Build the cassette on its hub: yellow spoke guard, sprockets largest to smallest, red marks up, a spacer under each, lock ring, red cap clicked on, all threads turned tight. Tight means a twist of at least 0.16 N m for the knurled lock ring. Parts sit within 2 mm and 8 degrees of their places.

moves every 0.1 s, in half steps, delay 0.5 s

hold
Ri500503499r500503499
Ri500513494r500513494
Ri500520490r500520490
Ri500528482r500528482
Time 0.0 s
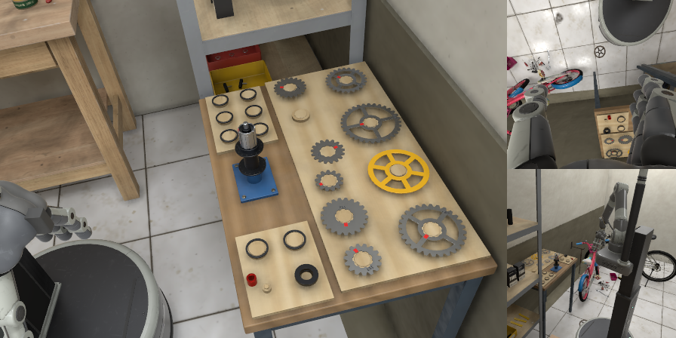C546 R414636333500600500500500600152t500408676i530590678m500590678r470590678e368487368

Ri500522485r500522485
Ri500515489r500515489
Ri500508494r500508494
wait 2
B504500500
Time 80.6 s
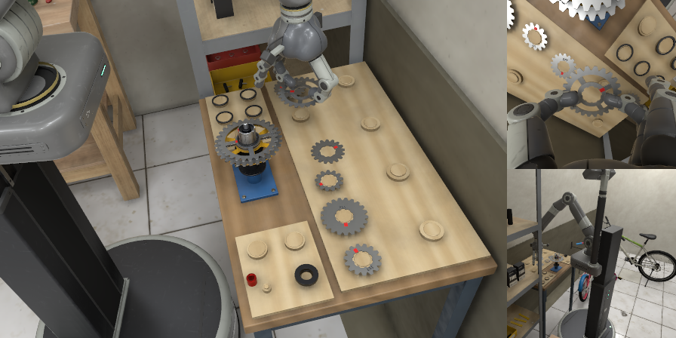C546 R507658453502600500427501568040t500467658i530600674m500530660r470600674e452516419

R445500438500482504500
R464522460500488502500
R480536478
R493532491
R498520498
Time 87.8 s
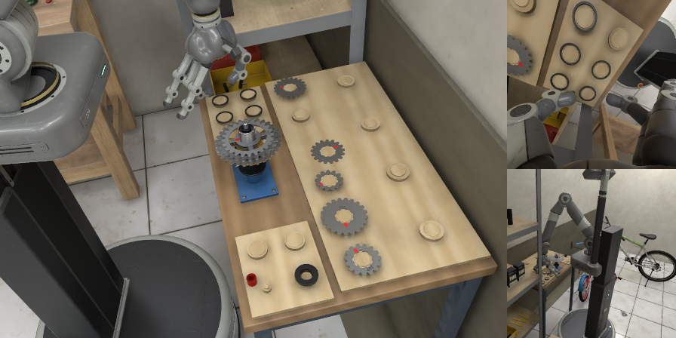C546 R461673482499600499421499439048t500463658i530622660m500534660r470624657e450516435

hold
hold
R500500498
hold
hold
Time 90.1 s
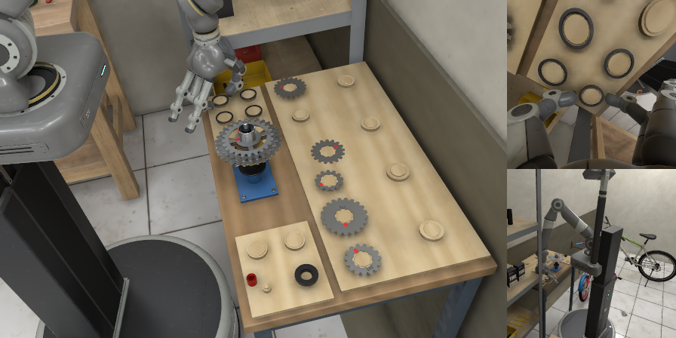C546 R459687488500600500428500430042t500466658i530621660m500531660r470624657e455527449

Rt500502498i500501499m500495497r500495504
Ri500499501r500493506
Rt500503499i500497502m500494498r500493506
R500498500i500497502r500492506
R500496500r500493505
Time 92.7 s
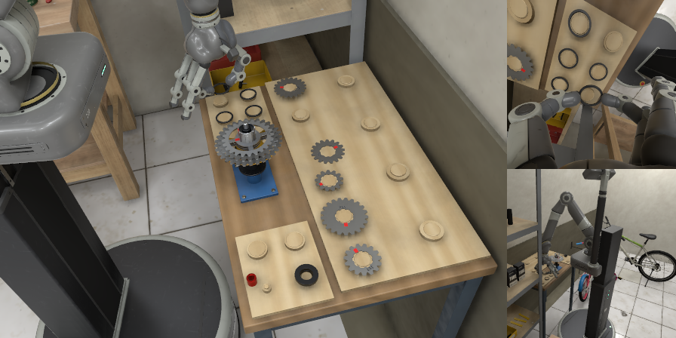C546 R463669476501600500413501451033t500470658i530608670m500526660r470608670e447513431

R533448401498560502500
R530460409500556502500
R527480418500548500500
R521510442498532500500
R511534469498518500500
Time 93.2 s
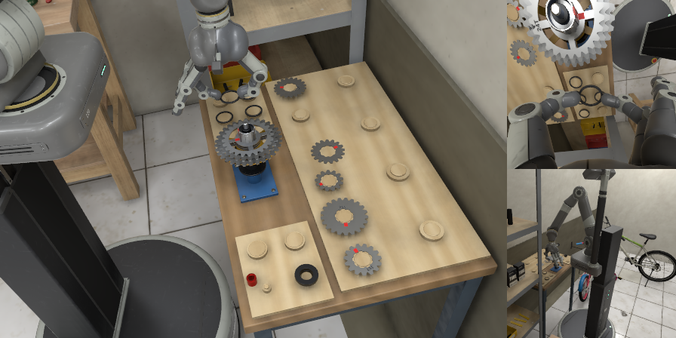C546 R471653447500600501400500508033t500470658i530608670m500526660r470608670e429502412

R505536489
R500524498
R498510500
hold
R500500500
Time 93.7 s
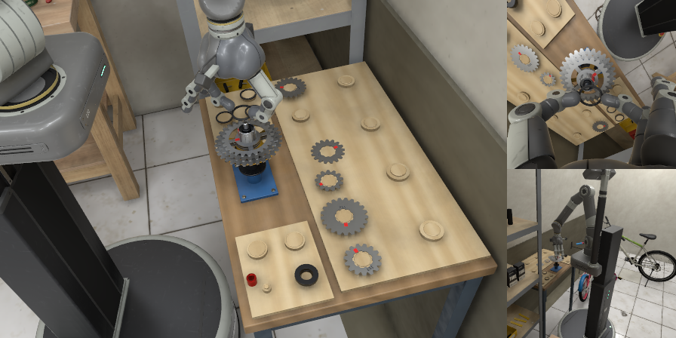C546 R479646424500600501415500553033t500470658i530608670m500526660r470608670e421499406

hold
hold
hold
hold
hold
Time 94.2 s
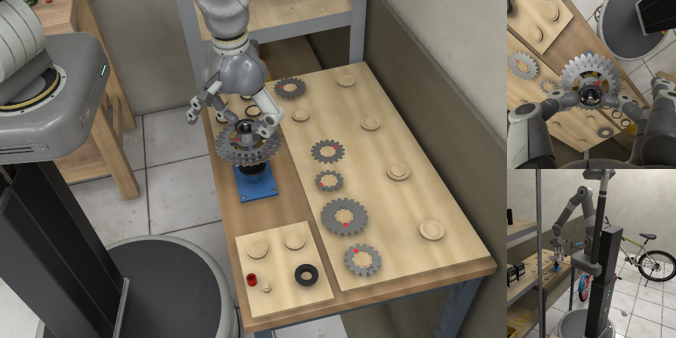C546 R479652422500600500417500555033t500470658i530608670m500526660r470608670e426501405

R500502500
R500506500
R500508500
R500510500
R500510500
R500510500
R500510500
R500510500
R500510500
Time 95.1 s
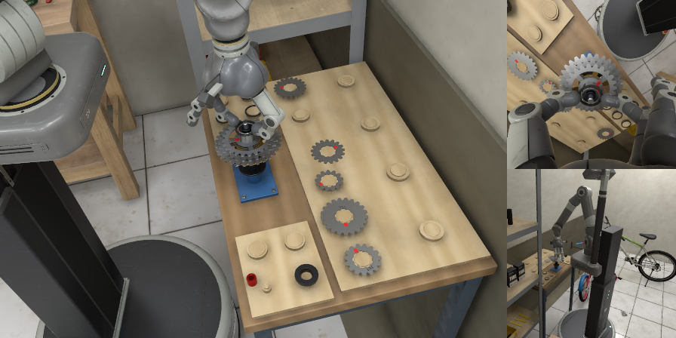C546 R479653422500600500417500555033t500470658i530608670m500526660r470608670e427502404

R500510500
R500510500
R500508500
hold
hold
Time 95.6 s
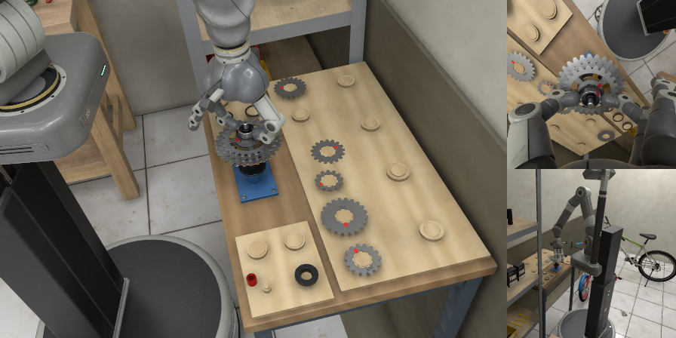C546 R480656422500600500417500555033t500470658i530608670m500526660r470608670e430503404

hold
Rt500502499m500498499
Rt500499500m500499500
R500498500t500498500m500502500
Rt500497500m500503500
Rt500495500m500505500
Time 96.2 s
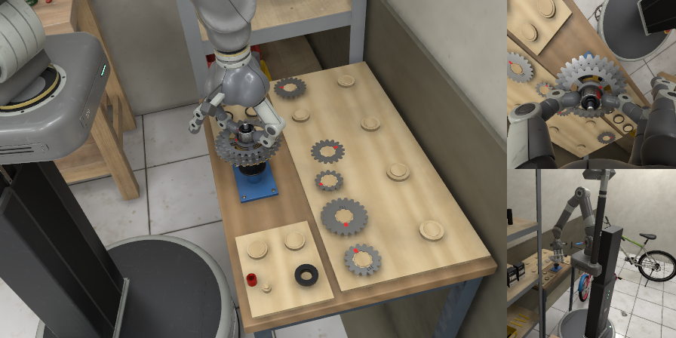C546 R480658422500600500417500555033t500470658i530608670m500526660r470608670e432504404

Rt500495500i500507495m500507500r500507495
Ri500512492r500511492
Ri500513490r500513490
Rt500499500i500510492r500510492
R502500498i500506495r500507495
R502492498i500504496
R500482500r500502498
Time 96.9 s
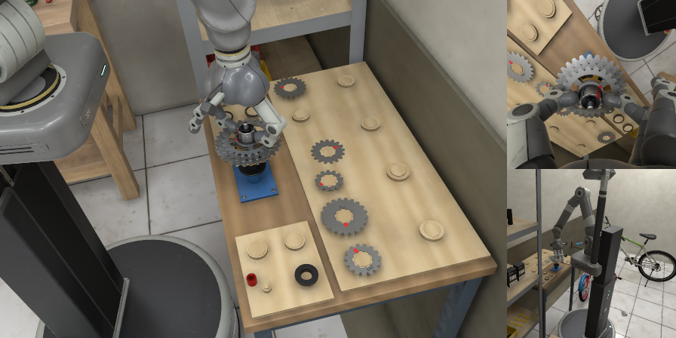C546 R480658422500600500417500555041t500466658i530609669m500530660r470609669e432504404

R503464494
R512442485
R532434469r500504496
R556442452i500501500
R581470441500502502500t500497507m500509513e523514476
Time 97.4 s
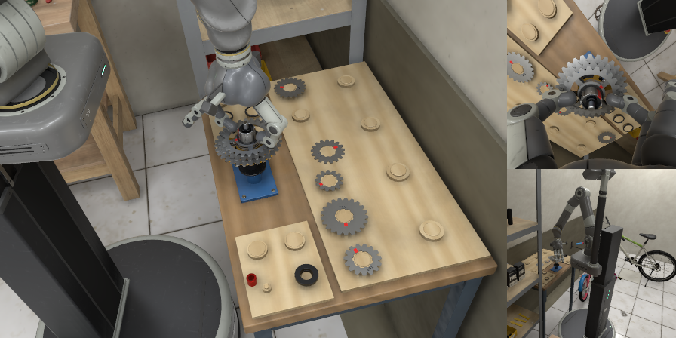C546 R480657422500600500417500555047t500464658i530623658m500534660r470624657e432504404

R596508434500504502500t500491513m500508513e562534465
R600536437500504500500t500492512
R597550438500504500500m500502504r500504496
R593558440t500498504m500501502
R589566443498502498500t500496503
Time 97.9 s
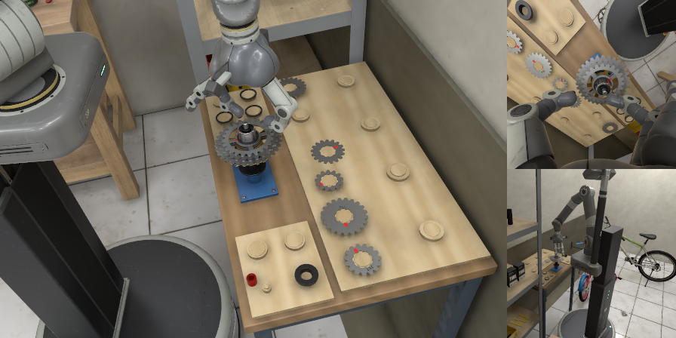C546 R487643416501600500417501555047t500464658i530625657m500534660r470622660e422500403

R571574456498496498500t500499501
R542580470498488498500t500500499
R515576488498484496500t500502498
R498566498498486496500
R494550503498490498500
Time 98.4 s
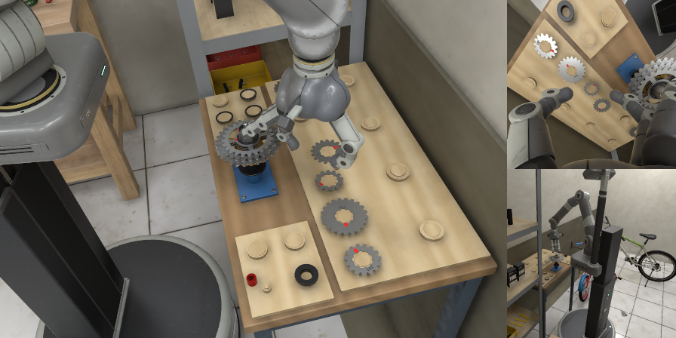C546 R513652399499600501418498558065t500455671i530625657m500543673r470622659e443514391

R496532502
R498516500
hold
hold
hold
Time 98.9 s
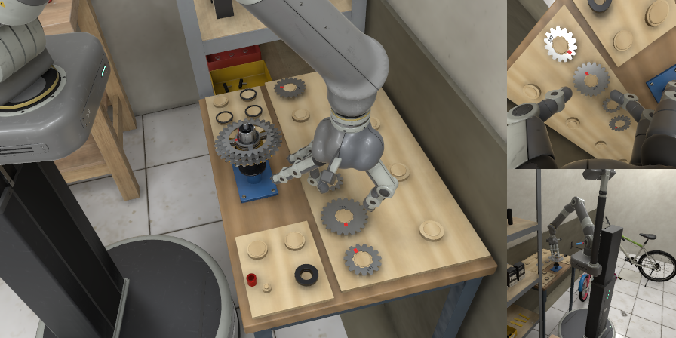C546 R523672391499600500413499550066t500454672i530625657m500544674r470622659e457530385

hold
R500500500
hold
hold
R500510500
R500522500
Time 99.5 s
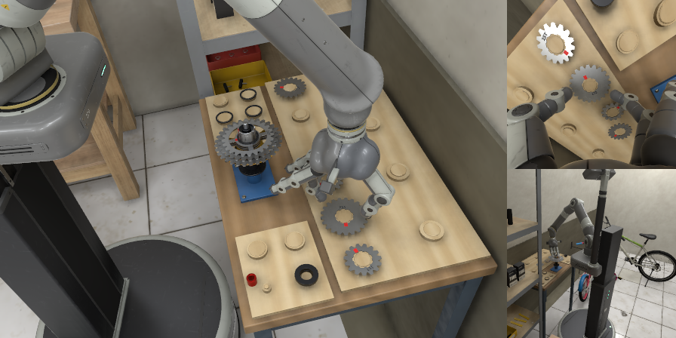C546 R523676392500600500412500548066t500454672i530625657m500544674r470622659e459532385

R500526500
R500524500
R500518500
R500512500
R500508502
Rt500503496m500496494r500503497
Rt500503499m500497500r500502498
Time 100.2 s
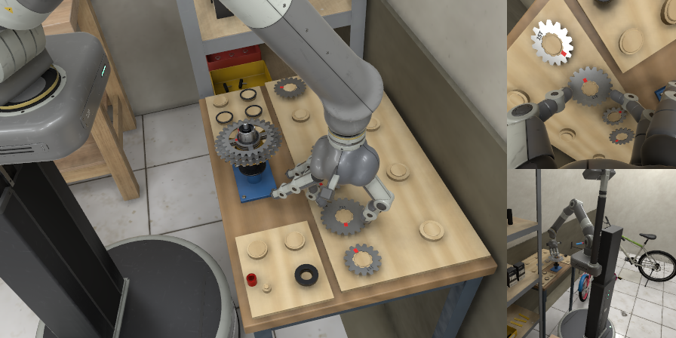C546 R523681392500600500412500548066t500454672i530625657m500544674r470622659e461534384

Rt500505499i500497503m500493499r500499500
Ri500493506r500496503
Rt500505499i500491508m500493499r500494504
Ri500492507r500496503
R498502500i500493506r500498501
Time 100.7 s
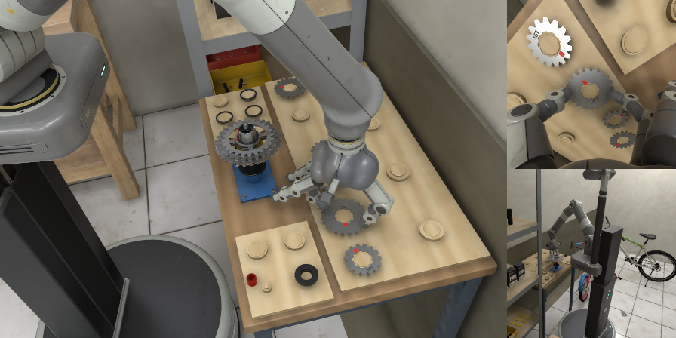C546 R523683392500600500412500548063t500455670i530625657m500542671r470622660e462536384

R498498500
R498494500
R500488500
R500480500i500500499r500504497
R500476500
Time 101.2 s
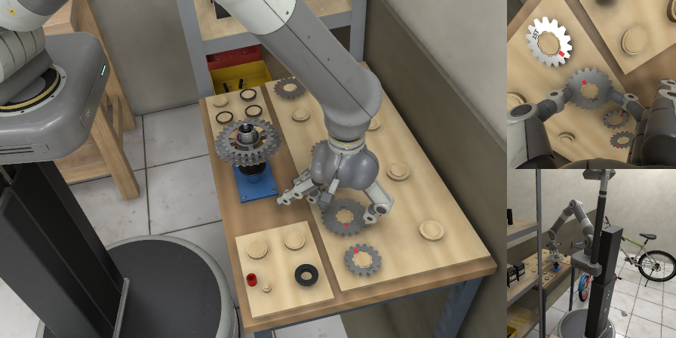C546 R523683392500600500412500548063t500456670i530616665m500542672r470610669e462536384

R500476500
R500480500
R500484500
hold
hold
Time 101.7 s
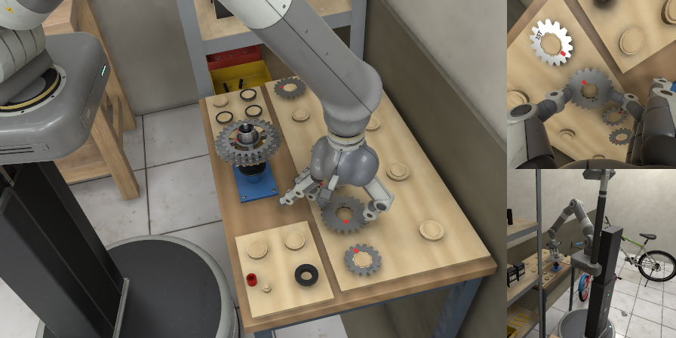C546 R523680392500600500412500548063t500456670i530609670m500542672r470606672e461535384

hold
hold
R500486500
R502472498500504500500
R507450495500518498500
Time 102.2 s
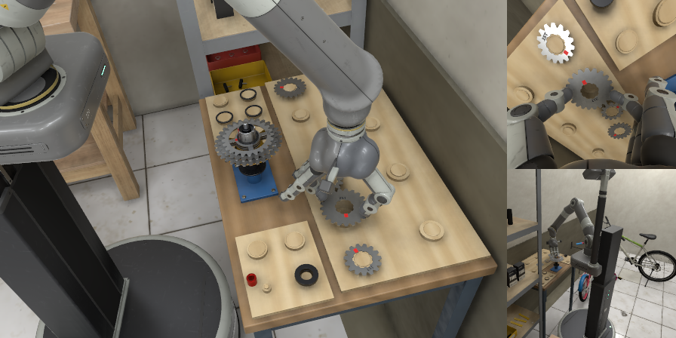C546 R523676392500600500412500548063t500456670i530605672m500542672r470605672e459532385

R507430495500532498500
R485418508500550500500
R461418528500564500500
R436430547500566500500
R421444558502564502500
R415454561502562502500
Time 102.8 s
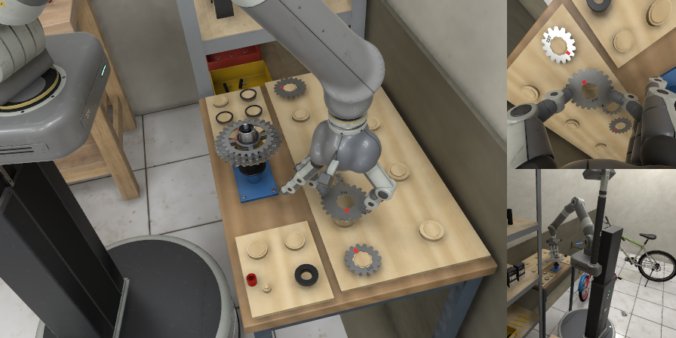C546 R523670391500600500415501553063t500456670i530605672m500542672r470605672e456528385

R412458565500560502500
R410462567500560500500
R410468567502560500500
R419482559502556502500
R432500551502548502500
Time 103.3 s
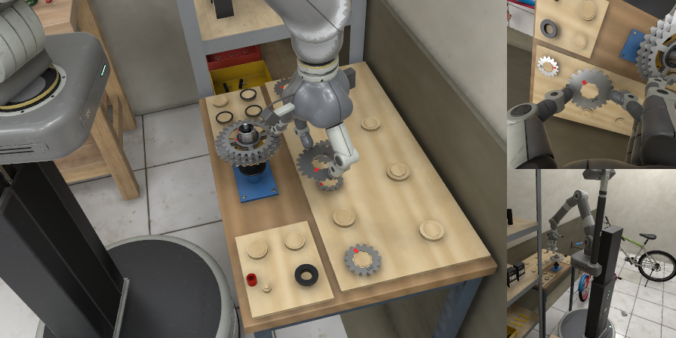C546 R511650400501600500458501591063t500456670i530605672m500542672r470605672e440510397

R456524535502532502500
R476538519502518502500
R491536507
R498524502500502500500
hold
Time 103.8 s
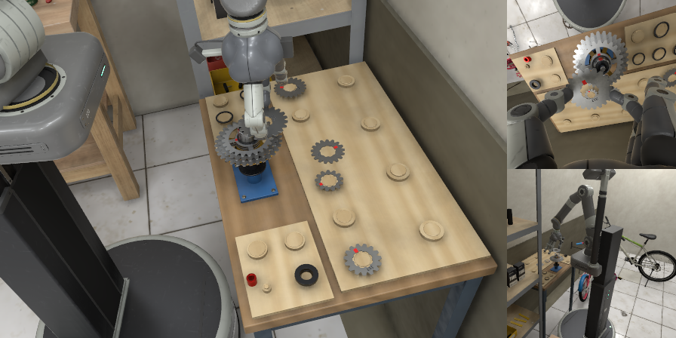C546 R487640418502600499515500599063t500456670i530605672m500542672r470605672e420498412

R500502500
R500500500
hold
hold
hold
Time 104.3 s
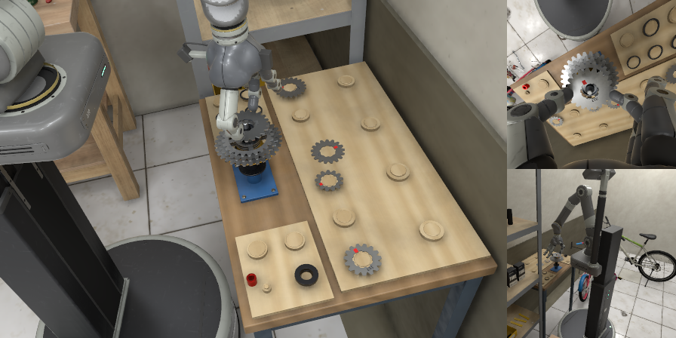C546 R480648423502600499532500595063t500456670i530605672m500542672r470605672e422498414

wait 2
R500502500502500502500
R502504498502500504500
R502504498
R500502500
R500500500
R500500500
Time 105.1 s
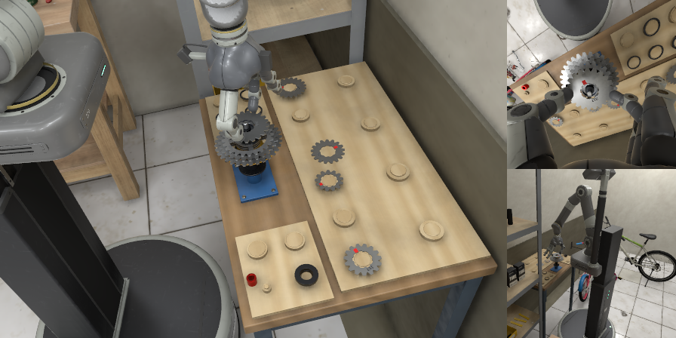C546 R480648423501600500532500595063t500456670i530605672m500542672r470605672e422499414

hold
hold
R498500500
hold
hold
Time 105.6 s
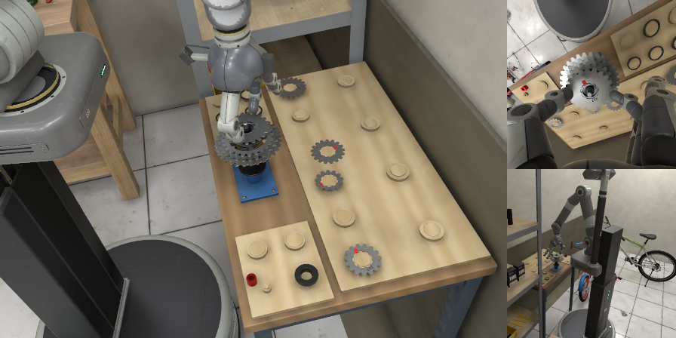C546 R480649423500600500532500595063t500456670i530605672m500542672r470605672e424499413

R500500500
hold
R500502498
R500502500
R500502500
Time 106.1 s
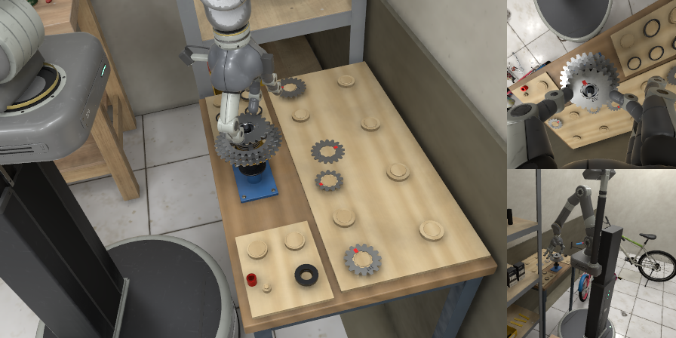C546 R480649423500600500532500595063t500456670i530605672m500542672r470605672e424499413

R500506500
R500510500
R500510500
R500508500
R500508502
R500510502
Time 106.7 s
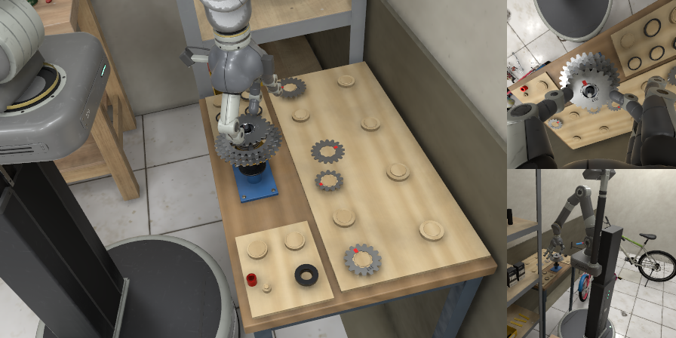C546 R480650423500600500532500595063t500456670i530605672m500542672r470605672e425500413

R500510500
R500506500
hold
hold
Rt500503499i500505497m500495499r500505497
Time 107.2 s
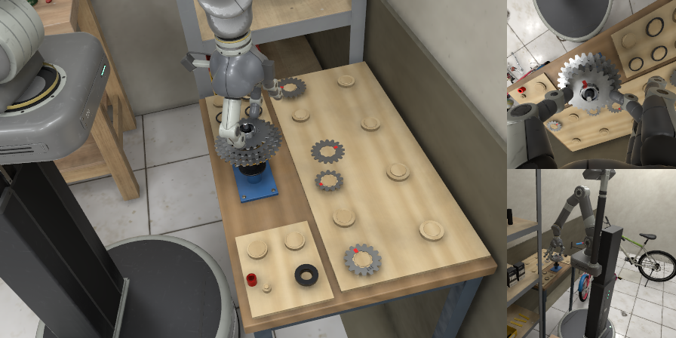C546 R480653423500600500532500595063t500456670i530605672m500542672r470605672e427501413

R500498500t500501500i500502499m500498500r500502499
R500496500t500499501i500500501m500501501r500501500
R500492500t500498503m500502503r500499501
R500482500i500499501m500502503
R496472502500498500500t500498503i500505497r500504497
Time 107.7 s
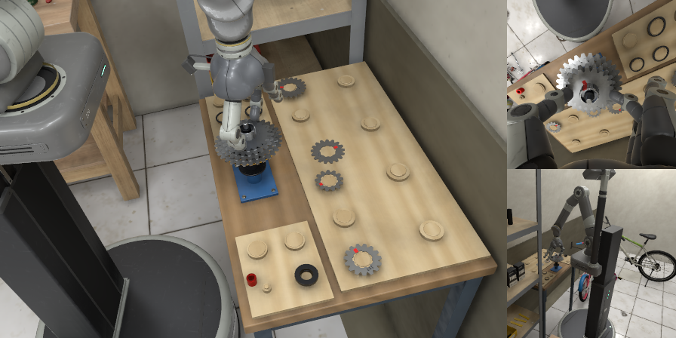C546 R480654423500600500532500595063t500456670i530605672m500542672r470605672e429501413

R480464520500486500500i500512492r500511492
R463462544500472500500t500503496i500518486m500496493r500519485
R453482575500456500500t500508489m500490485
R449512597500444500500t500511486m500492488r500510492
R456538604500438502500t500509495i500504496m500495500r500501499
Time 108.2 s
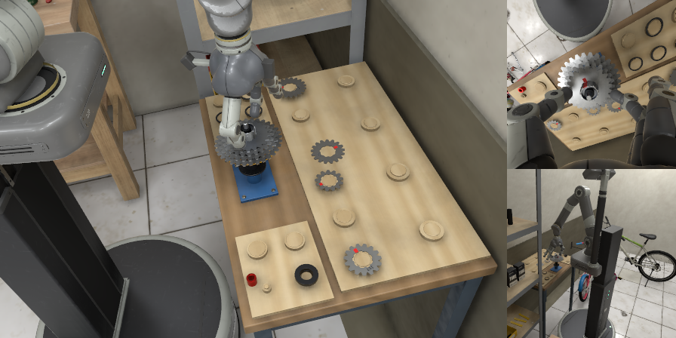C546 R480651423500600500532500595067t500454672i530605672m500544675r470606672e427500413

R464554603500436502500t500498501i500503497m500499497r500501499
R476570594502436500500t500498499
R481580584502438500500t500498497m500499494r500503497
R486582573502442500500t500502496m500501500
R489578561502450498500t500505499i500501499m500492497r500500499
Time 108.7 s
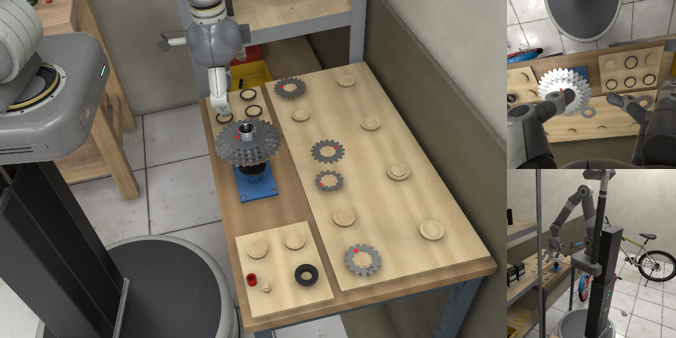C546 R469648442500600500494500600050t500462663i530622659m500535663r470625657e417497418

R491566543502462498500t500501498i500505496m500500499r500505496
R495552530502474498500m500501499r500505496
R498536516502486498500i500505496r500505496
R500524504t500499499i500501499r500503497
R500510500500500500500
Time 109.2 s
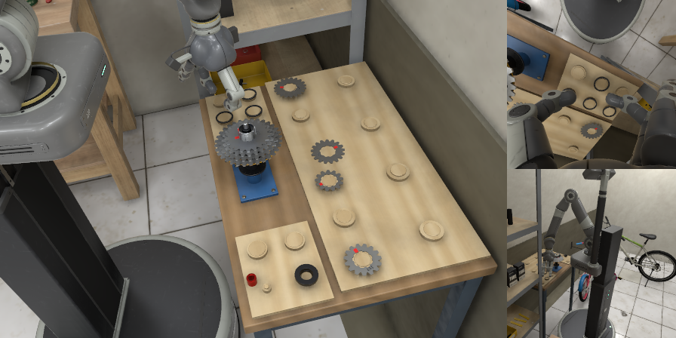C546 R463668465499600499439500579047t500463660i530621660m500534661r470621660e438507431

hold
Ri500502498r500503497
R500500498
hold
hold
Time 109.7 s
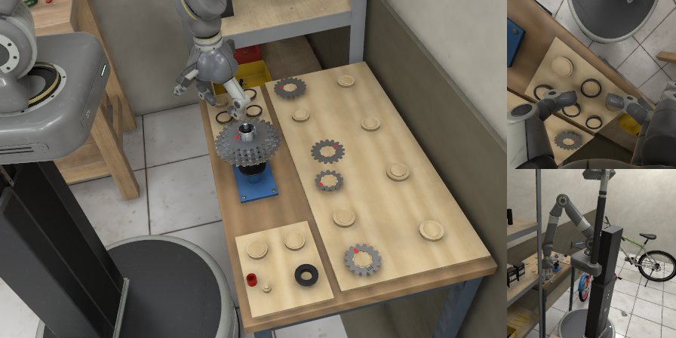C546 R462680471500600500426500568046t500464658i530624658m500534660r470623658e447517443

hold
R500510500500502500500
R500522500
R500526500500502500500
R500524500
R500518500
R500512500
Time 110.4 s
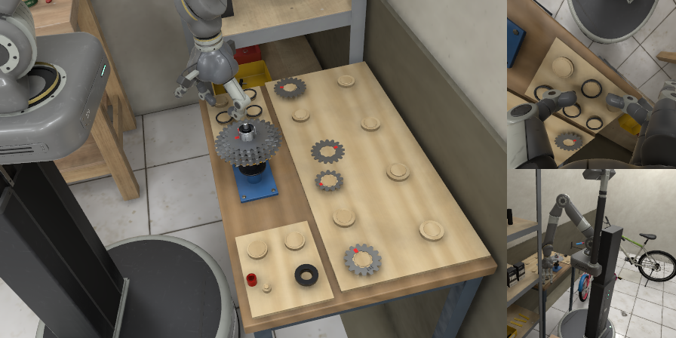C546 R462680471500600500426500568046t500464658i530623659m500534660r470622659e447517444

hold
R500502498
hold
R500500500t500507500i500502498m500495500r500503498
Rt500510500
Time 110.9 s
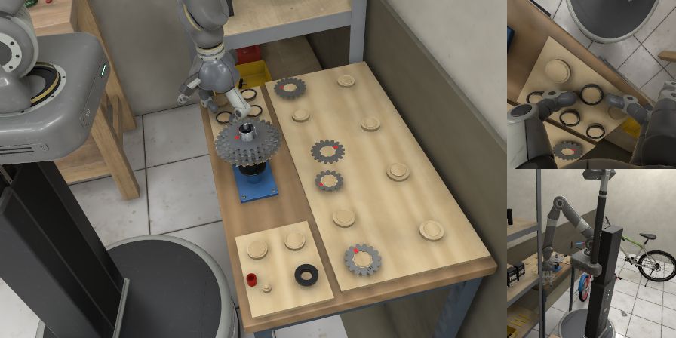C546 R462686471500600500428500569046t500464658i530623659m500534660r470622659e450521449

Rm500495500
Rt500505500m500495500
Rt500498499m500498499
Rt500499499i500501499m500494498r500497503
R500500500t500500499i500498502r500493506
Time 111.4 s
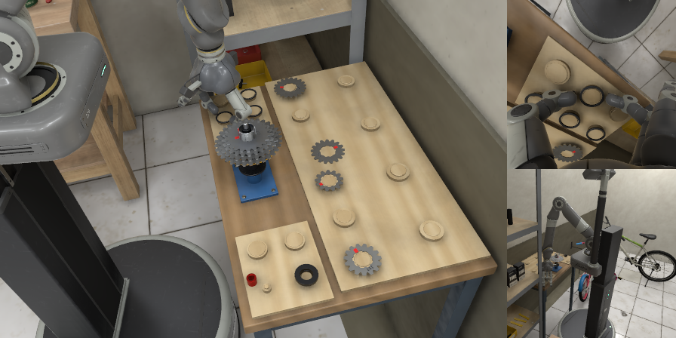C546 R462687471500600500427500569045t500464658i530623659m500533660r470623659e450522450

R500496500t500502499i500496503
R500492498t500503499i500496503r500492506
R500486498i500497502r500492506
R500478500r500492505
R500474500t500503499i500502498m500496499r500493505
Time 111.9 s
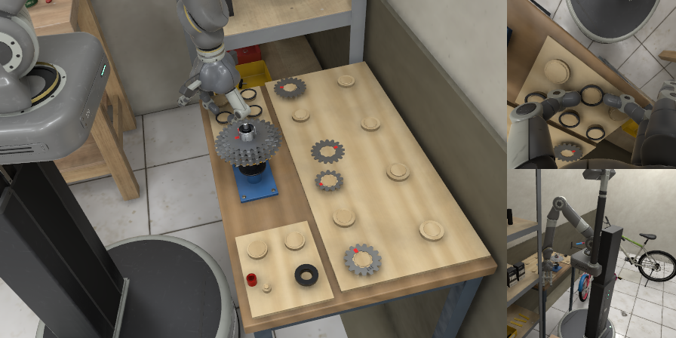C546 R462687471500600500427500569035t500470658i530622660m500529660r470624657e450522450

R500476500
R500482500i500504497m500496499r500497502
R500490500
Rt500503499m500495498
Ri500504497
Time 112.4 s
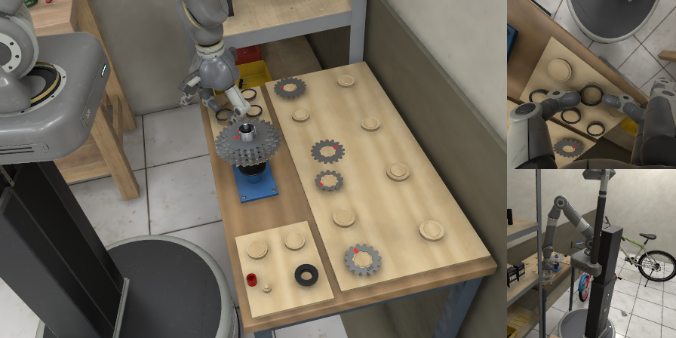C546 R462683471500600500427500569034t500470657i530612667m500528660r470613666e449519447

hold
hold
R500488498502504498500
R501476492502508498500
R504460478502520498500
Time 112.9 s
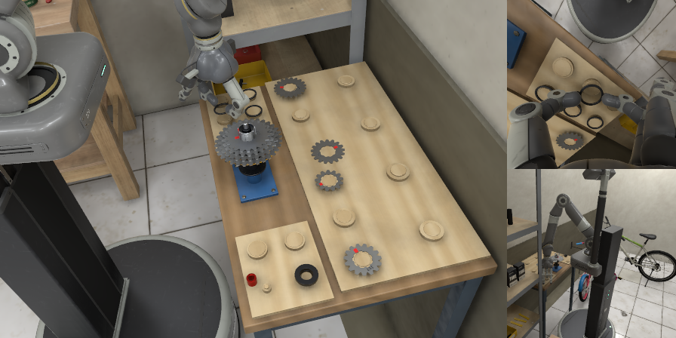C546 R462679471500600500427500569033t500471657i530612667m500527660r470607670e447517443

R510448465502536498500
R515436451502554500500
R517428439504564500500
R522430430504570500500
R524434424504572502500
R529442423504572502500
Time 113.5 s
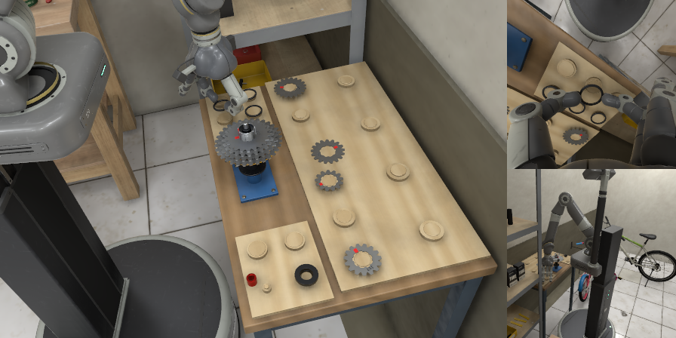C546 R463674469501600501433500575033t500471657i530612667m500527660r470607670e443512439

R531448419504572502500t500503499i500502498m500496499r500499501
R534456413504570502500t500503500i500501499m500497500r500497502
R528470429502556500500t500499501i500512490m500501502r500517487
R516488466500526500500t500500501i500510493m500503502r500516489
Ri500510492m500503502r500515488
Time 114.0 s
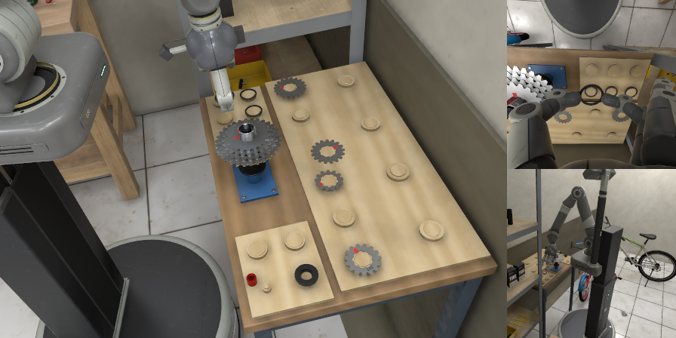C546 R468655452503600503488497599030t500472657i530612667m500525659r470607670e426500421

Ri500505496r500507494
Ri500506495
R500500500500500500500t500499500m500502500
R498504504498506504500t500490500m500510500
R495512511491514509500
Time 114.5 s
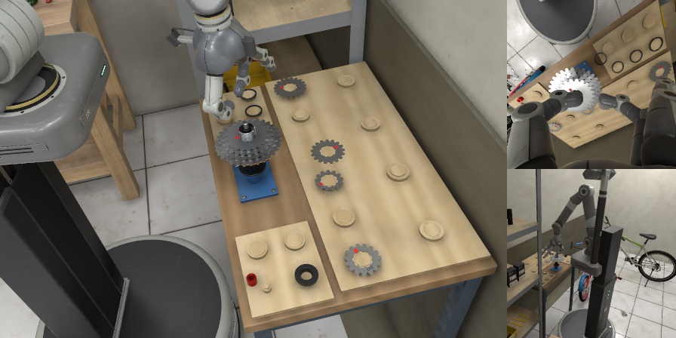C546 R475645433505600505541494591025t500474657i530617664m500523659r470618663e416496415

R489528523493528507500t500491501
R482542534498544504500
R478556538500556500500
R482566538500562500500t500499500
R486570535498562500500
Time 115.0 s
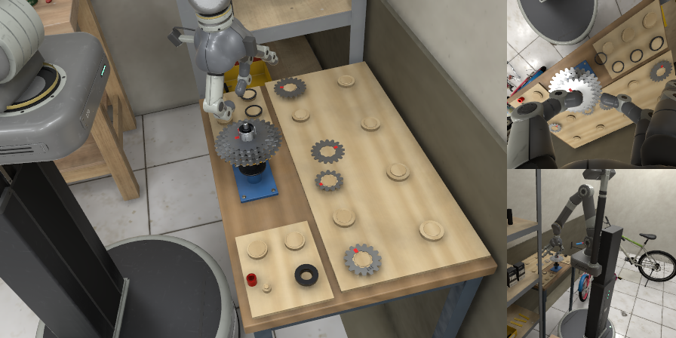C546 R475646434504600504542495591030t500472657i530624658m500526660r470624657e417497416

R495566526494556497500
R500560516491550495500
R505556513489544495500
R507550511487538494500
R505538509484528496500
